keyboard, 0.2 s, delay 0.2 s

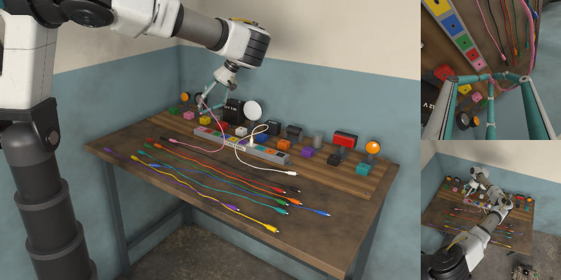R -40 486 1214, -54 84 6, -83 -55 9, 7, tips 0 -10 197, 8 4 197, -10 5 198. Base. Camera 608, -1 46 89, 100 1 0

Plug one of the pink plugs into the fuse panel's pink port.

> d5 f19 s3 z12
